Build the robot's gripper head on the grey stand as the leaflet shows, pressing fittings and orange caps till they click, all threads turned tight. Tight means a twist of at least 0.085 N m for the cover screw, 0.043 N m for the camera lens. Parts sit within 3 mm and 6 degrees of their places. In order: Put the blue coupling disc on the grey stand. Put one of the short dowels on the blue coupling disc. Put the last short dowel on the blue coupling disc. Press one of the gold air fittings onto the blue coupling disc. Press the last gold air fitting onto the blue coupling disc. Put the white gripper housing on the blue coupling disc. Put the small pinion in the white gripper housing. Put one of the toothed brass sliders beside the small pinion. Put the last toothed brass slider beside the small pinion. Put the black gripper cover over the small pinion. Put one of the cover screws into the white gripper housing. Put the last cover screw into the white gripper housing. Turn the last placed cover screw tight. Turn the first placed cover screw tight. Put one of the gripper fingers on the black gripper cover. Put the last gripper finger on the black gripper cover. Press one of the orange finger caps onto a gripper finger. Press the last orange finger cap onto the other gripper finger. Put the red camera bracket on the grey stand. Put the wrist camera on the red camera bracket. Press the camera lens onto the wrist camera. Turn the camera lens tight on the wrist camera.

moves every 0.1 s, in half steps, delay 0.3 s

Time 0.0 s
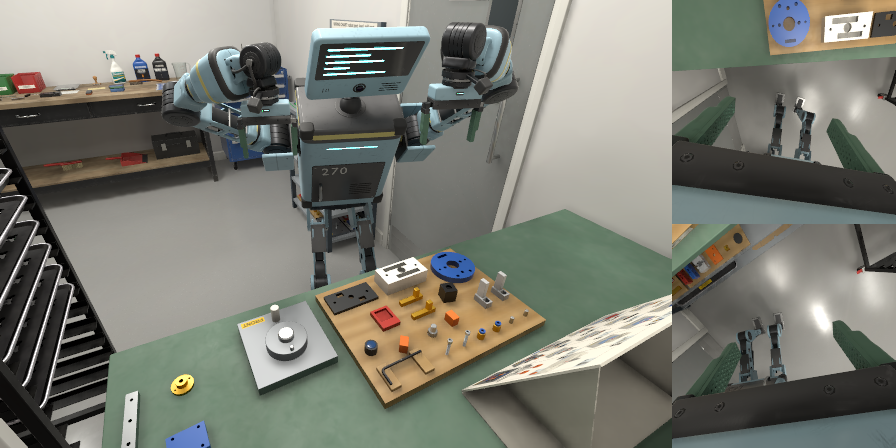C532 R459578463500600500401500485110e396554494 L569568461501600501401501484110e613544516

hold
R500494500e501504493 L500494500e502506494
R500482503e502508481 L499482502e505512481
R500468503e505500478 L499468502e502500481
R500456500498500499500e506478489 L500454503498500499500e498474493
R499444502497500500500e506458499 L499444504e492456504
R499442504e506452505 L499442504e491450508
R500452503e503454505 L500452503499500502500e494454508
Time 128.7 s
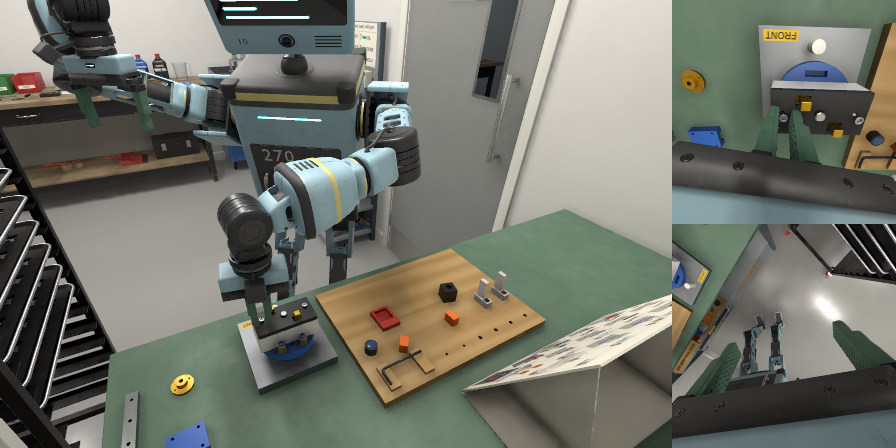C532 R394549425500600500402500519110e348530475 L468622366501600501596498526013e529559411

hold
L500500500500496500500
hold
hold
L500500500500502500486
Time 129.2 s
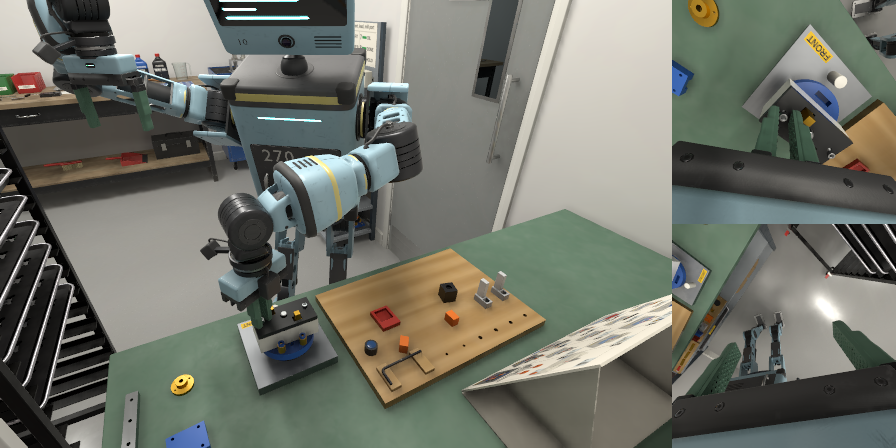C532 R394549425500600500402500519110e348530475 L468623366501600500557499582013e529557411

hold
hold
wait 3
L502500501500542500500
L502500501500584500500
L502500501500600500500
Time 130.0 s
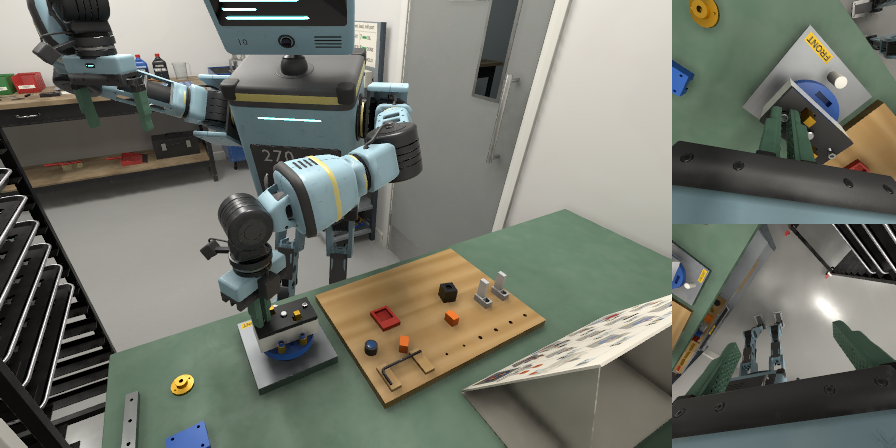C532 R394549425500600500402500519110e348530475 L468623366501600501557499582008e529557411

L502500501500602500500
L502500501500602500500
L502500501501602498500
L502500501501600498500
L502500501502600501500
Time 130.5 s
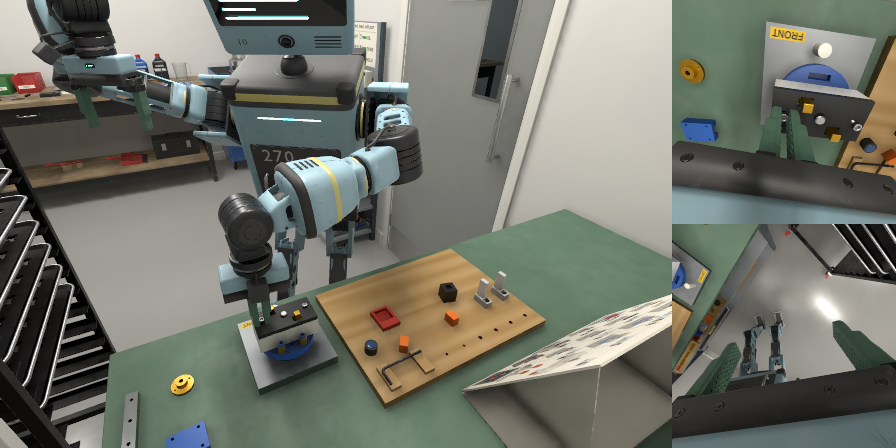C532 R394549425500600500402500519110e348530475 L468623366501600500593499536008e530558411

L502500501502602501500
L502500501500602500500
L502500501500602500500
L502500501500600500500
L502498501500600500500
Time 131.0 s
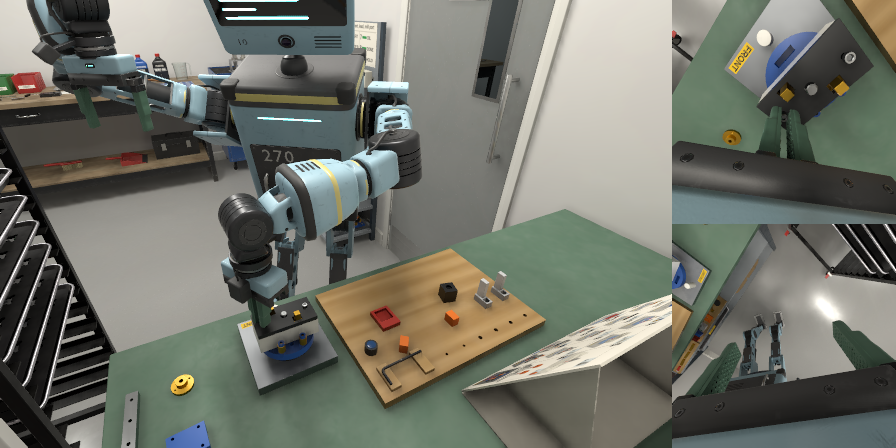C532 R394549425500600500402500519110e348530475 L468623366501600501577500437008e530560411

L502498501500602500500
L502498501500600500500e497496500
L502498501500602500500
L502498501500602500500
L502498501500600500500
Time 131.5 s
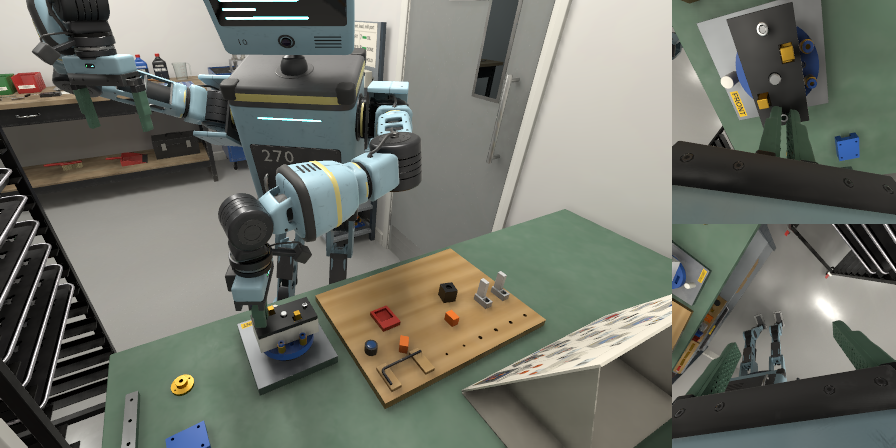C532 R394549425500600500402500519110e348530475 L468623366501600501502501400008e530561410

L502498501500600500500
L502498501501602498500
L502498501501600498500
L502498501500600500500
L502498501500600500500
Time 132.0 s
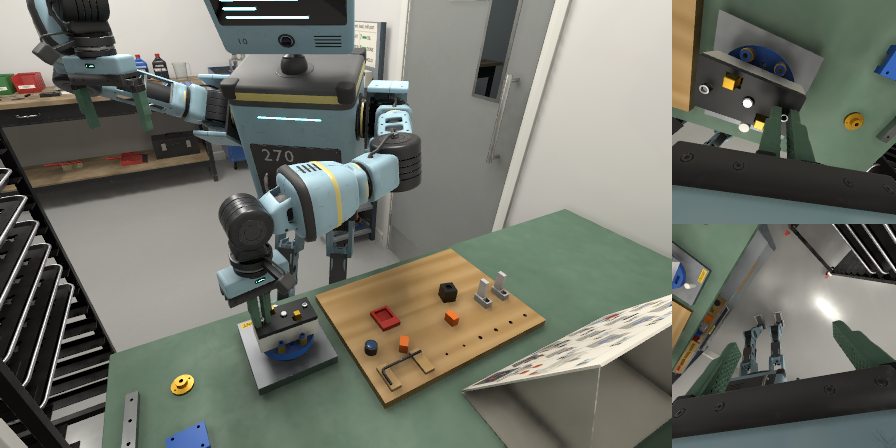C532 R394549425500600500402500519110e348530475 L468623366501600500414501450008e530562411

L502498501500594500510
L502498501500558500506
L500500500
hold
hold
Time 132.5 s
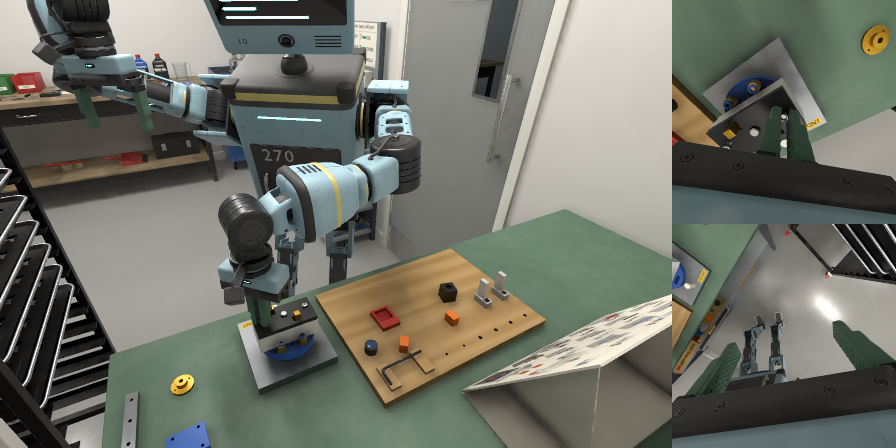C532 R394549425500600500402500519110e348530475 L468623366501600500405501532008e530563411

hold
L500500500500494500500
L502500501500454500500
L500500500500412500500
L500498500500394500500
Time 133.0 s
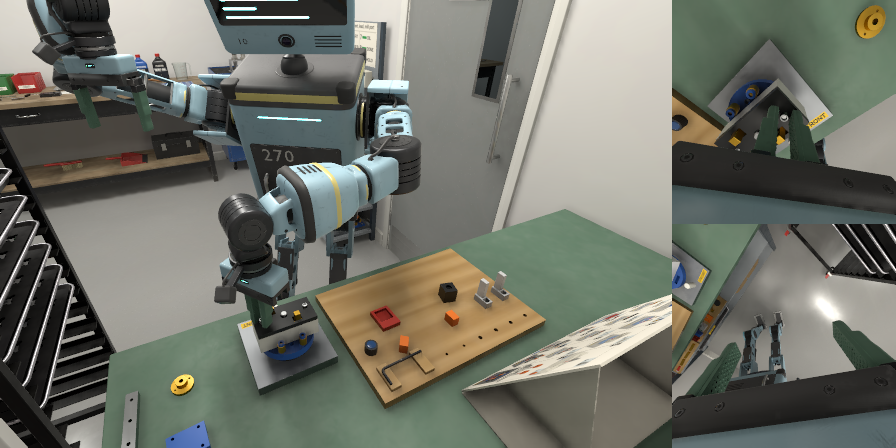C532 R394549425500600500402500519110e348530475 L468623366501600501412501547014e530563411

L499498502500390500500e498490499
L500500500500390500500
L500500500500392500500
L500500500500392500500
L500500500500390500500
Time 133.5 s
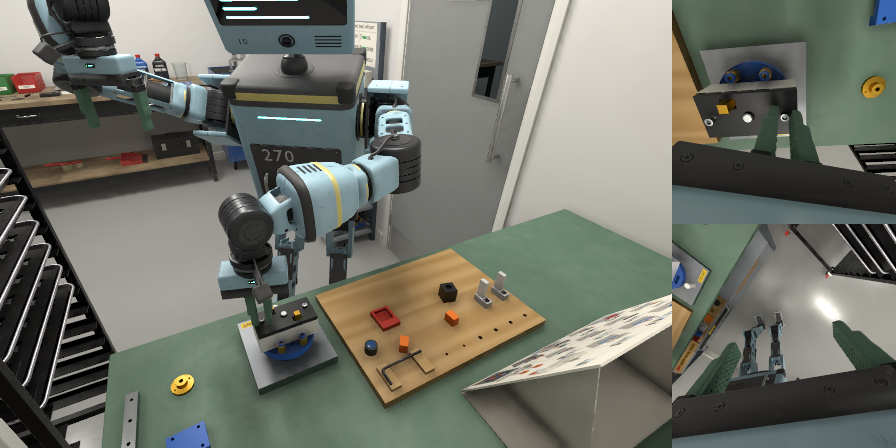C532 R394549425500600500402500519110e348530475 L468623367501600501404501474014e530562411

L500500500500390500500
L500500500500390500500
L500500500500390500500
L500500500500390500500
L500500500500390500500e497490500
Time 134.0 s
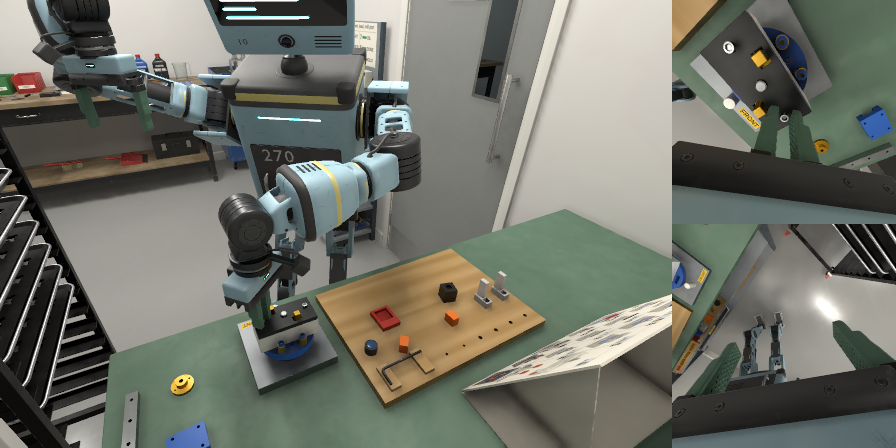C532 R394549425500600500402500519110e348530475 L468623367501600501474501404014e530561411

L500500500501390498500
L500498500500390500500
L500500500498392499500
L501500498498392499500
L500500500500392500500
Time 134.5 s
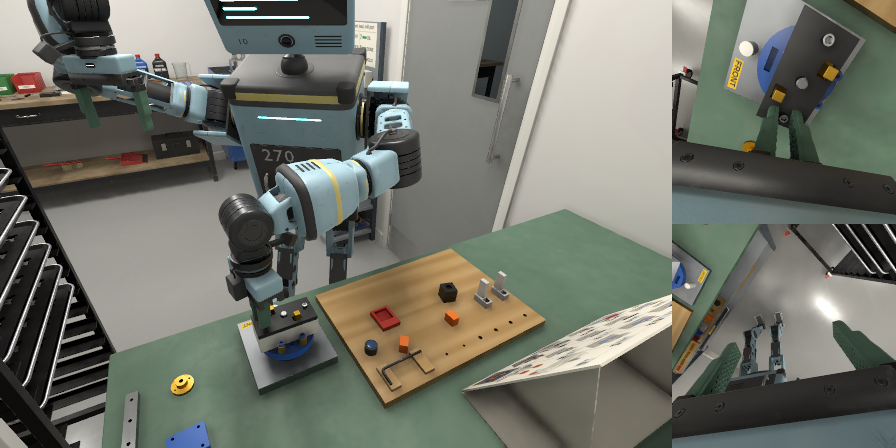C532 R395548425500600500402500519110e348530475 L468623367501600501571500429014e529559411

L500500500500390500500
L500500500500388500500
L499500502500390500500
L500500500501400498500
L500500500501436498500
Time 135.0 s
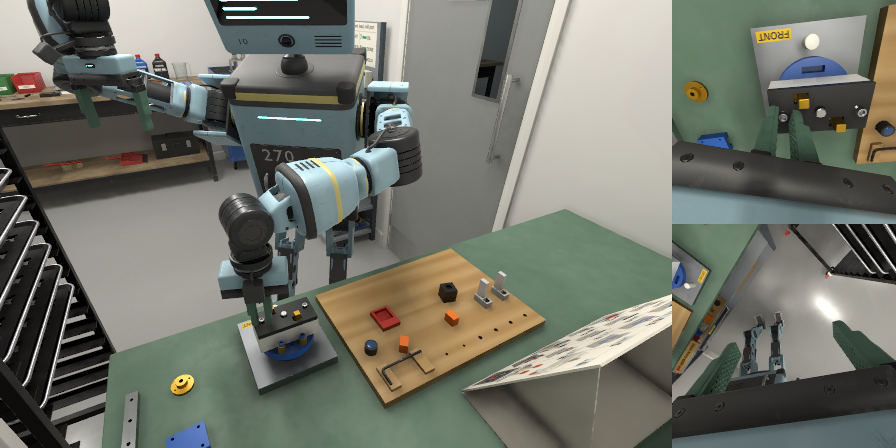C532 R394549425500600500402500519110e348530475 L468623366501600501599499514014e530559411

L500500500500478500500
hold
hold
L500500500500500500486
hold
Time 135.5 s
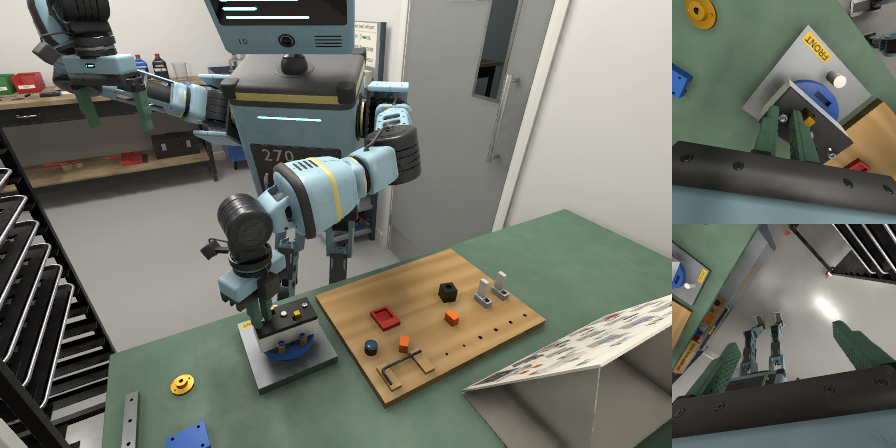C532 R394549425500600500402500519110e348530475 L468623367501600501558498581014e529558411

hold
hold
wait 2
L502500501500542500500e500494500
L502500501500586500500
L502500501500602500500
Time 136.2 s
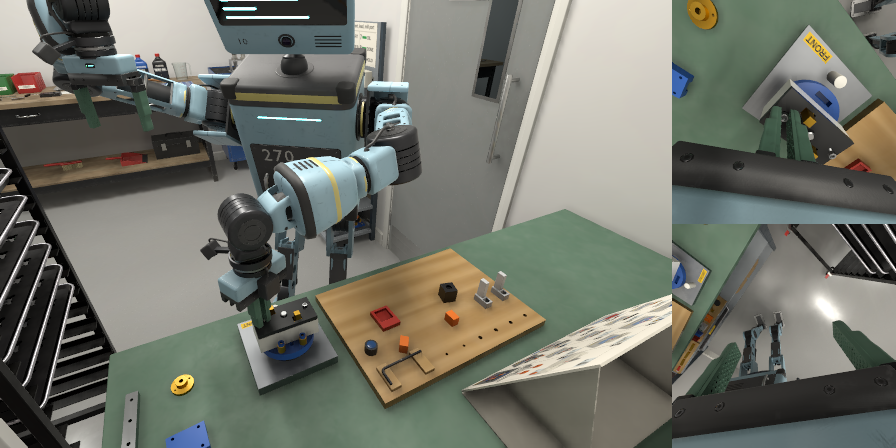C532 R394549425500600500402500519110e348530475 L468623366501600501558499581009e529558411

L502500501500600500500
L502500501500600500500
L502500501500602500500
L500500500502602501500
L500500500502602501500
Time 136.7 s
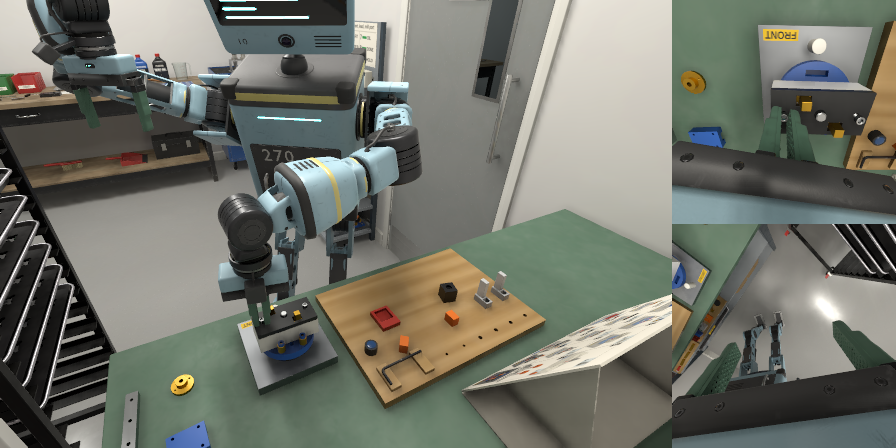C532 R394549425500600500402500519110e348530475 L468623366501600501599499516009e529558411

L502500501500602500500
L502500501500600500500
L502500501500600500500
L500500500500602500500
L500500500500600500500
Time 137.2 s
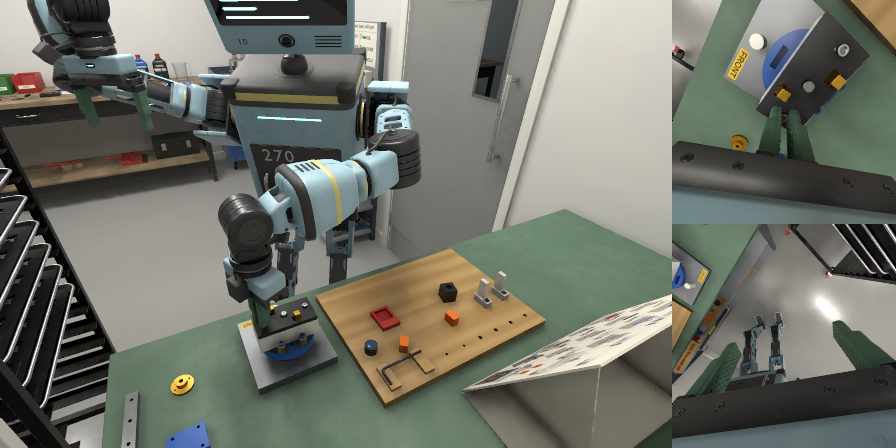C532 R394549425500600500402500519110e348530475 L468623366501600501569500428009e529560411

L500498500500600500500
L502498501502602501500
L502498501502602501500
L502498501500600500500
L500498500500600500500
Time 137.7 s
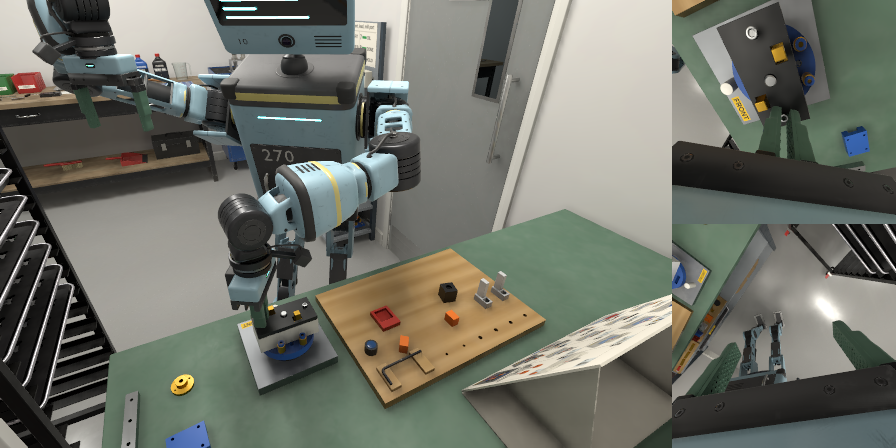C532 R394549425500600500402500519110e348530475 L468623366501600501481501402009e530561411

L500498500500600500500
L502498501500600500500e500494500
L502498501500600500500
L502498501500602500500
L502498501500602500500
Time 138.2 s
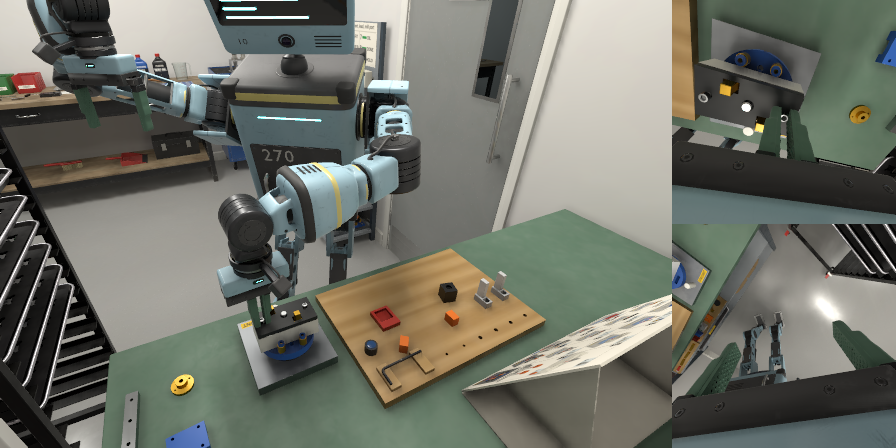C532 R394549425500600500402500519110e348530475 L468623366501600501409501459009e530562411

L502498501500594500510
L502498501500558500505
hold
hold
L498502499500492500500
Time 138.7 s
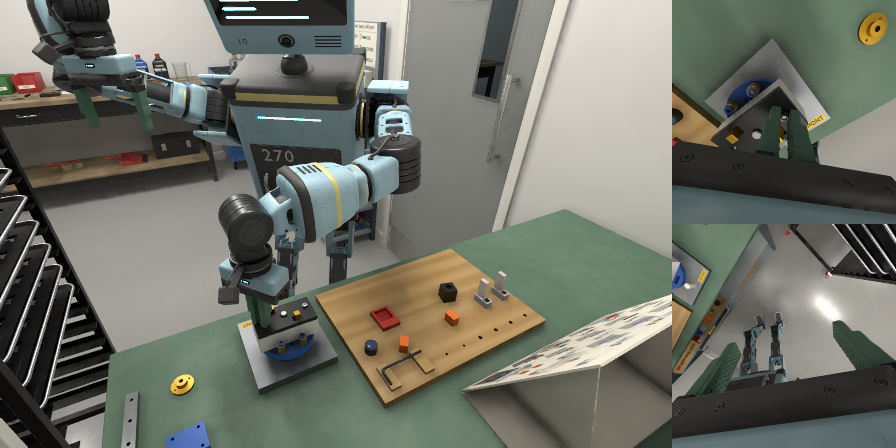C532 R394549425500600500402500519110e348530475 L468623366501600501411501546015e530562411

L498502499500454500500
L499500502501412498500
L499500502501394498500
L500500500500390500500
L501500498500390500500
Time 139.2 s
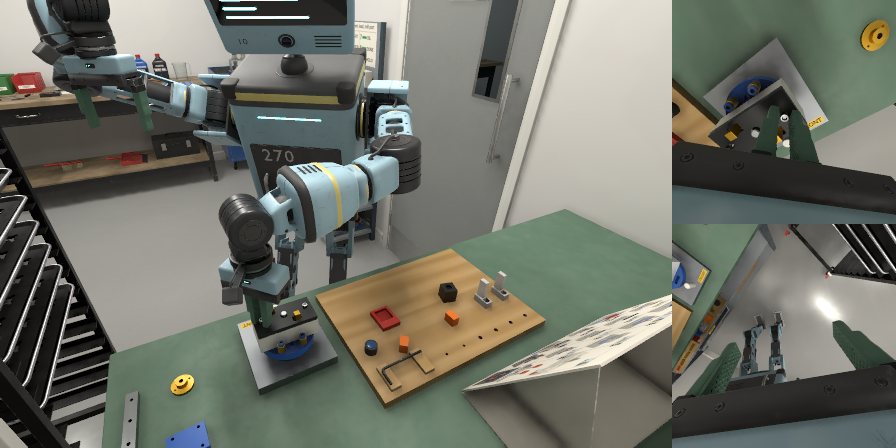C532 R394549425500600500402500519110e348530475 L468623366501600501404501527014e530562411

L501498498498390499500
L500498500498392499500e500490500
L499500502500392500500
L500500500500390500500
L500502500500390500500
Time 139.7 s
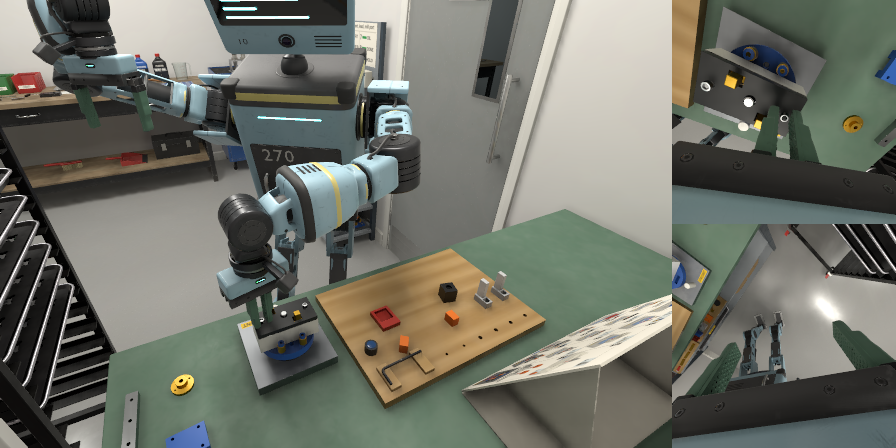C532 R395549425500600500402500519110e348530475 L468623366501600501421502438014e530562411

L500500500500390500500
L500500500500390500500
L500500500498390499500
L500500500498390499500
L500500500500392500500e497490500
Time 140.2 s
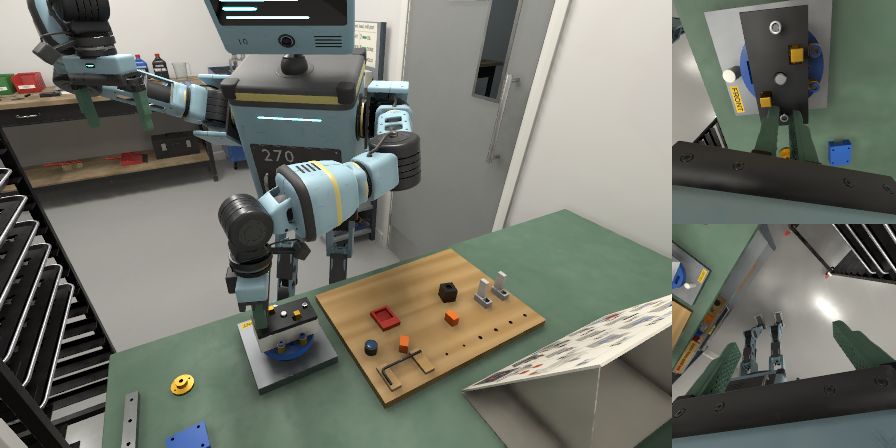C532 R395549425500600500402500519110e348530475 L468623367501600501523501403014e530561411

L500500500500390500500
L500498500500390500500
L500500500500390500500
L500500500500390500500
L500500500500392500500
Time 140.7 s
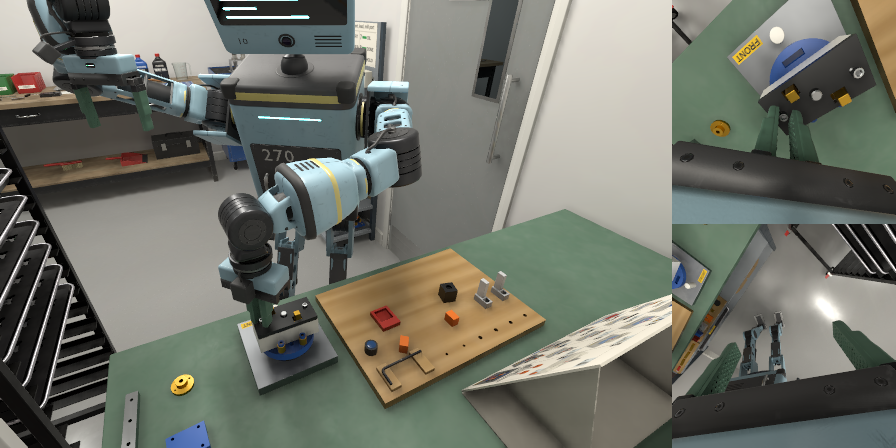C532 R395548425500600500402500519110e348530475 L468623366501600501592499462014e529559411

L500500500501390498500
L500500500501396498500
L500500500500436500500
L500500500500478500500
hold
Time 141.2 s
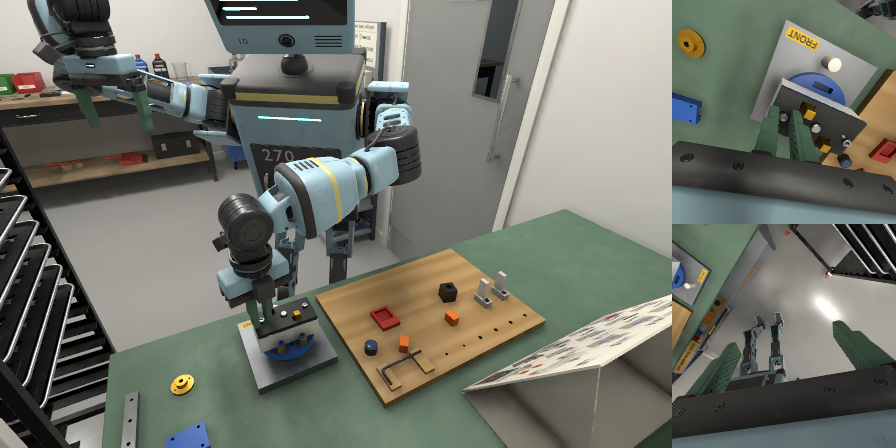C532 R395549425500600500402500519110e348530475 L468623367501600501573498568014e529558411

hold
L500500500500500500486
hold
hold
hold
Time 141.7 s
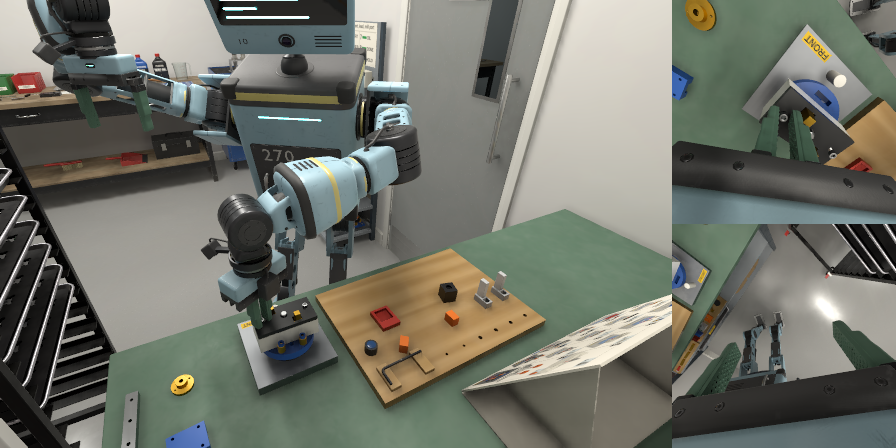C532 R394549425500600500402500519110e348530475 L468623367501600501559498581013e529558411

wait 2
L502500501500544500500
L502500501500586500500
L502500501500600500500
L502500501500602500500
L502500501500600500500
L500500500502600501500
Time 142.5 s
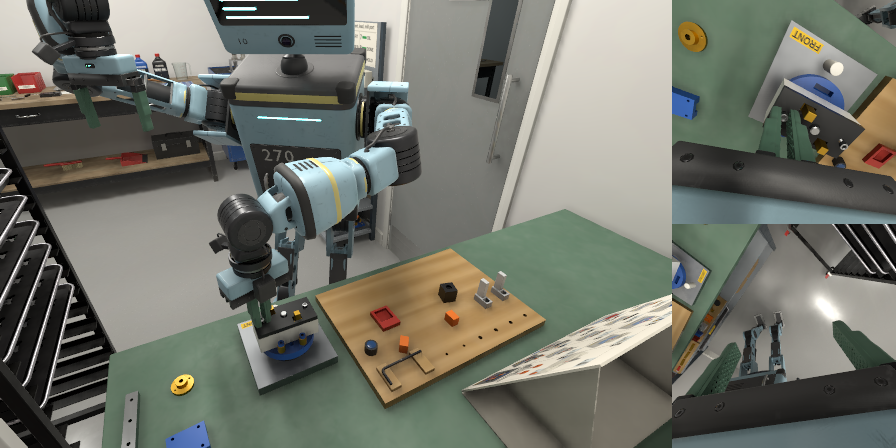C532 R394549425500600500402500519110e348530475 L468623367501600501575498566009e529558411

L500500500502602501500e500498500
L502500501500602500500
L502498501500600500500
L502498501502600501500
L500498500500600500500
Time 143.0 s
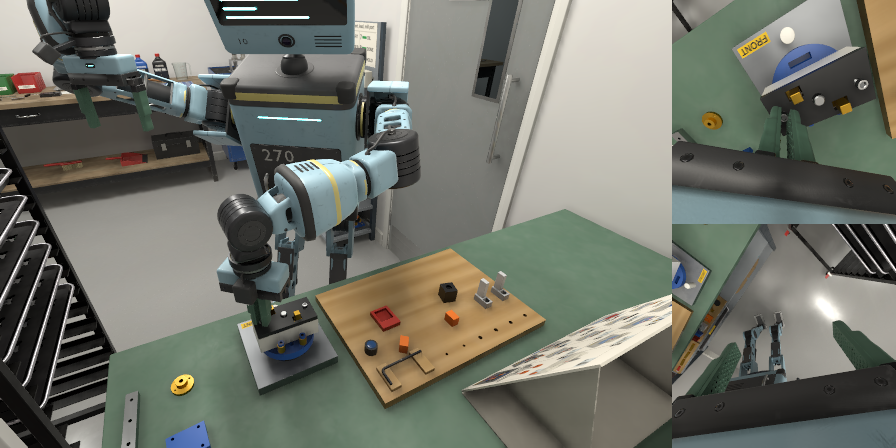C532 R394549425500600500402500519110e348530475 L468623367501600501594499466009e529559411

L500498500500602500500
L500498500502602501500
L502498501502602501500
L502498501500602500500
L502498501500600500500
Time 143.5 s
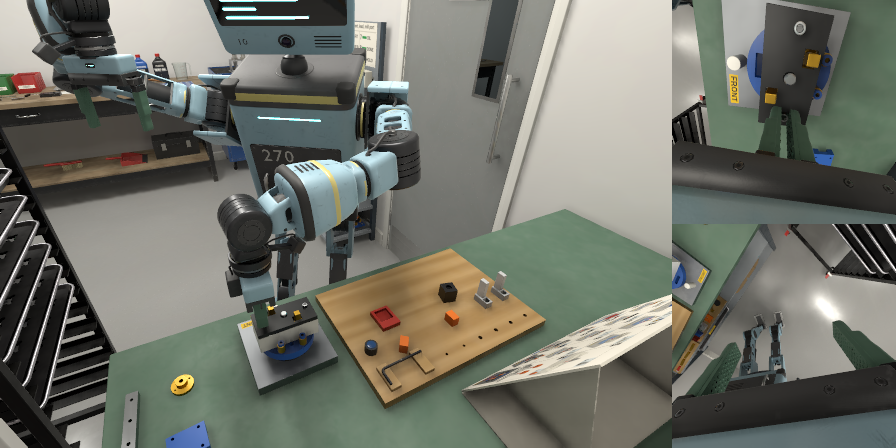C532 R394549425500600500402500519110e348530475 L468623366502600501527500404009e529560411

L500498500502600501500
L500498500502600501500
L502498501500602500500
L502498501500602500500
L502498501500600500500
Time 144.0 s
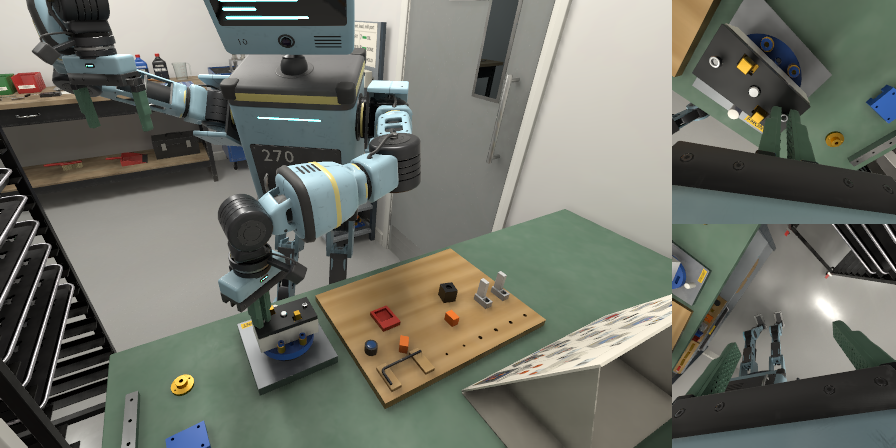C532 R394549425500600500402500519110e348530475 L468623366501600501444501417009e530562411

L502498501500600500500
L502498501500600500500
L502498501502594501510
L502498501502558501505
L500500503500520500500
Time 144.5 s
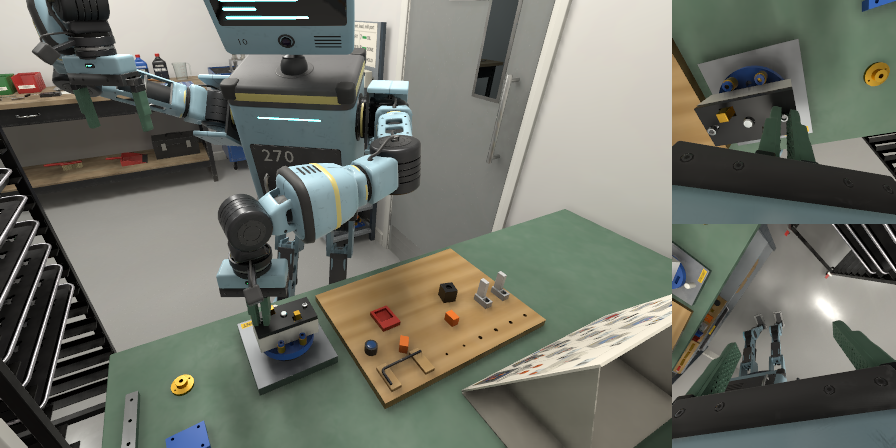C532 R394549425500600500402500519110e348530475 L468623366501600501400501498009e530563410

L499502502
hold
hold
hold
hold
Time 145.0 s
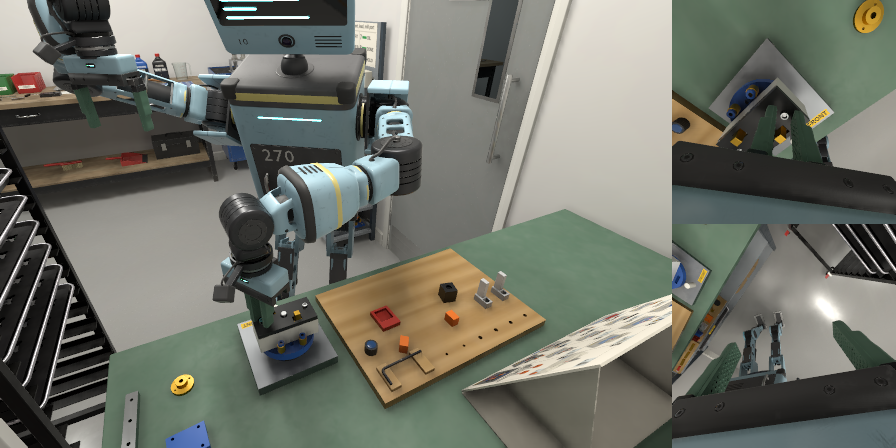C532 R395549425500600500402500519110e348530475 L468623367501600501414500551019e530563410

L500500500500492500500
L500500500500454500500e500492500
L500500500500412500500
L500498500500394500500
L500500500500392500500
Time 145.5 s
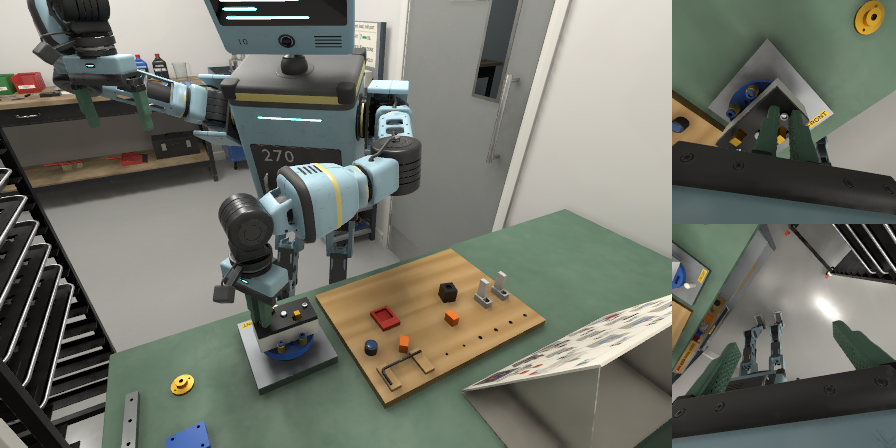C532 R395549425500600500402500519110e348530475 L468623367501600501413501549014e530563410

L500500500500390500500
L500500500500390500500
L500498500500390500500
L500500500501390498500
L500500500501390498500
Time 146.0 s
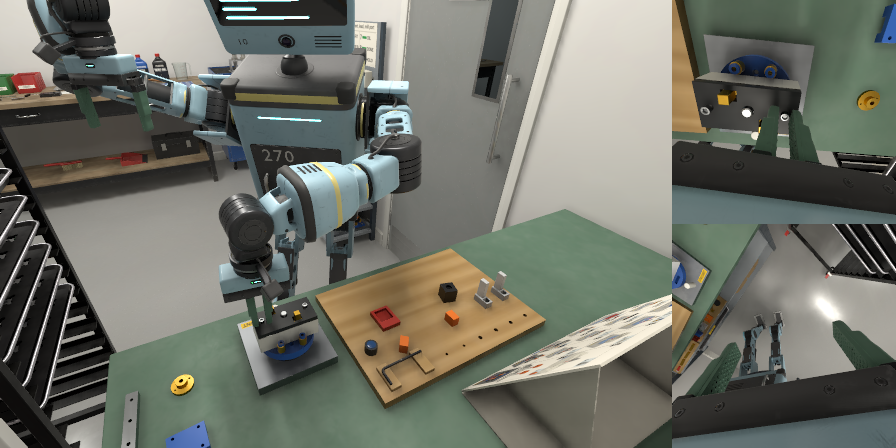C532 R394549425500600500402500519110e348530475 L468623367501600501409501458014e530562410

L500500500498390499500e497490500
L500500500498390499500
L500500500500390500500
L500502500500390500500
L500500500500390500500
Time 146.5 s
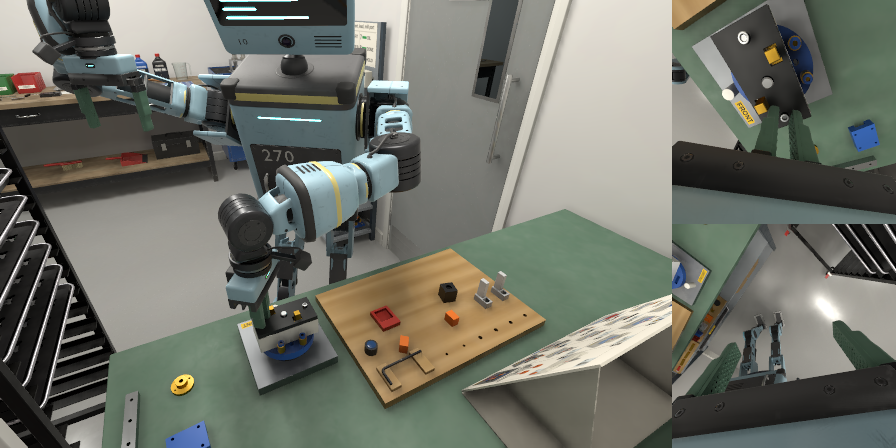C532 R394549425500600500402500519110e348530475 L468623367501600501481501402014e530561411

L500498500500390500500
L500498500500390500500
L500500500498390499500
L500500500498392499500
L500500500500392500500e497488500
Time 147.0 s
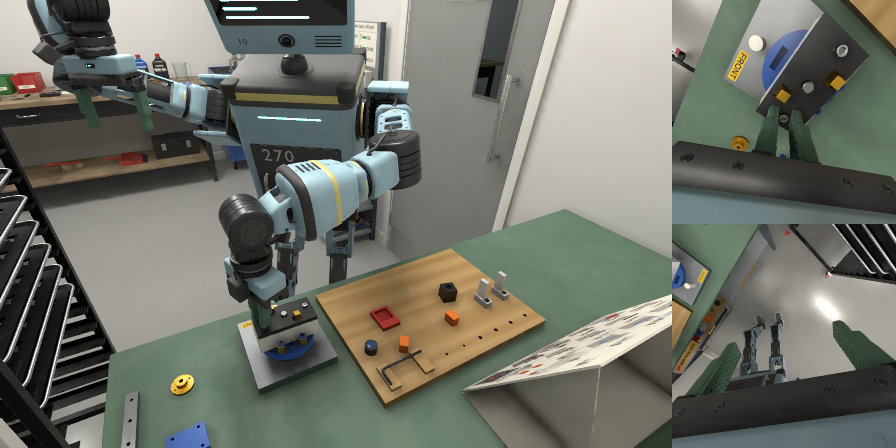C532 R394549425500600500402500519110e348530475 L468623367501600501581500442014e530560411

L500500500500390500500
L500500500500390500500
L500500500501398498500
L500498500501436498500
L500500500500478500500
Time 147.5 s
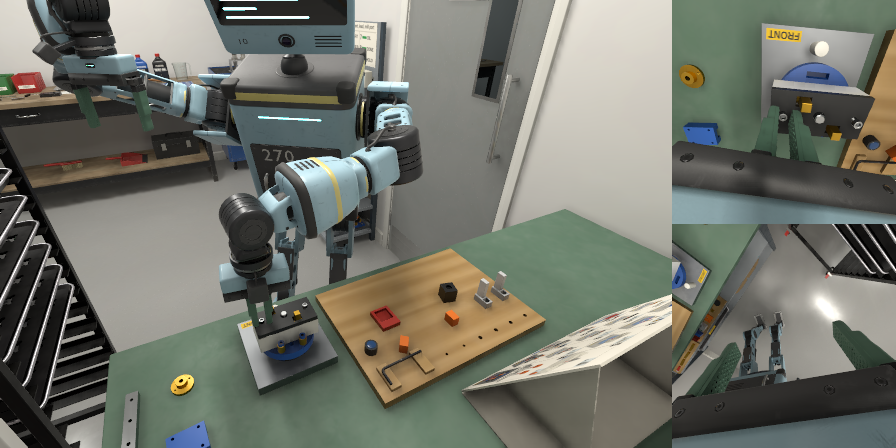C532 R395549425500600500402500519110e348530475 L468623367501600500591499541014e529558411

hold
hold
L500500500500500500486
hold
hold
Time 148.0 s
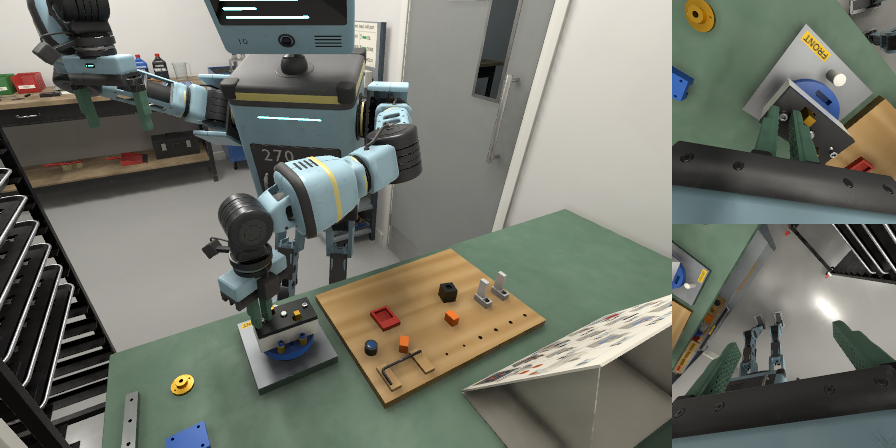C532 R394549425500600500402500519110e348530475 L468623367501600501561499580014e529557411

hold
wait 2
L502500501500544500500
L502500501500586500500
L502500501500600500500
L502500501500602500500
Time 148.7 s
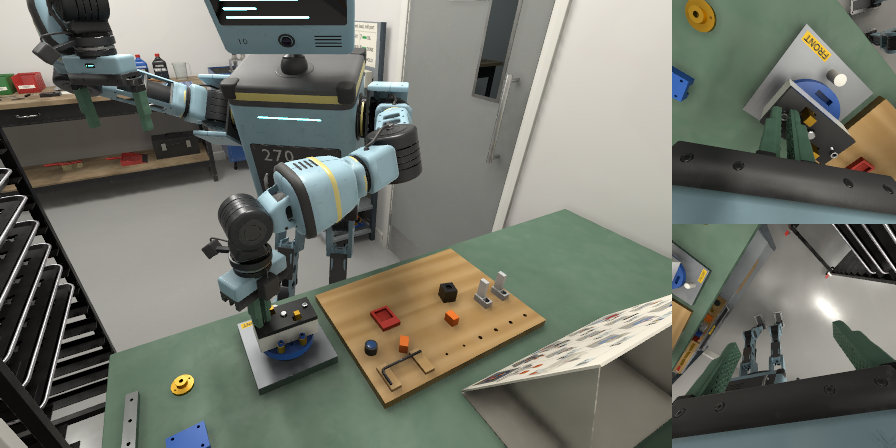C532 R394549425500600500402500519110e348530475 L468623367501600501561499580008e529557411

L502500501500602500500
L502500501502602501500
L502500501502602501500
L502500501500602500500
L502500501500602500500
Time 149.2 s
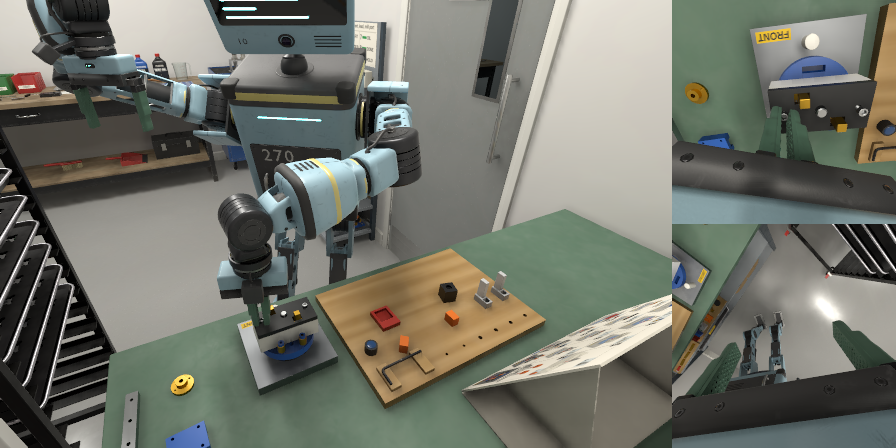C532 R394549425500600500402500519110e348530475 L468623366501600500600499503008e529559411

L502500501500602500500
L502498501500602500500
L502498501500602500500
L502498501500604500500
L502498501500602500500
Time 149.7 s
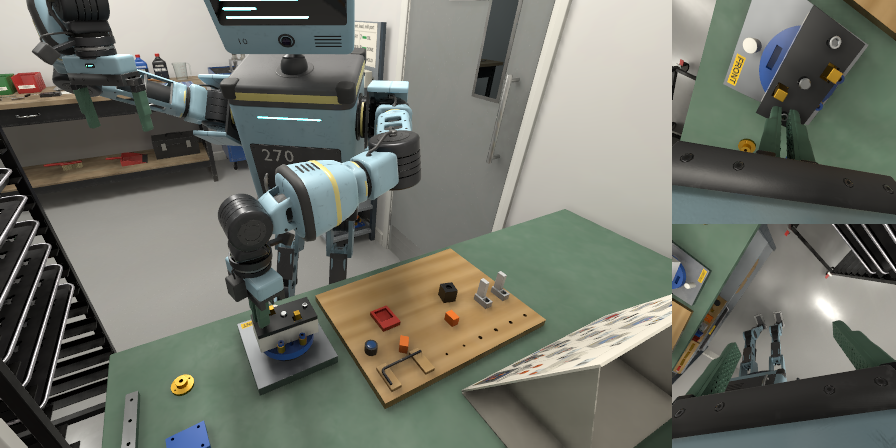C532 R394549425500600500402500519110e348530475 L468623366501600501560500420008e530561411

L502498501500602500500
L502498501500602500500
L502498501500602500500e500496500
L502498501500602500500
L502498501500602500500
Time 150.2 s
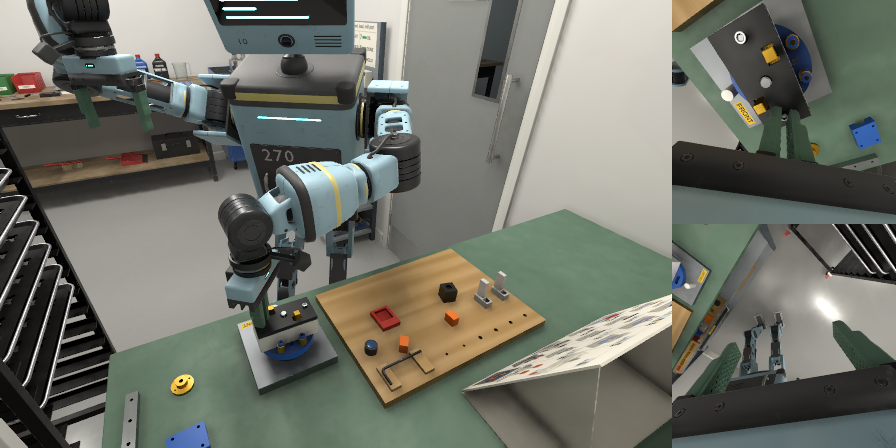C532 R394549425500600500402500519110e348530475 L468623367501600501469501405008e530562411

L502498501500602500500
L502498501500602500500
L502498501500602500500
L500498500500600500500
L500498500500594500510
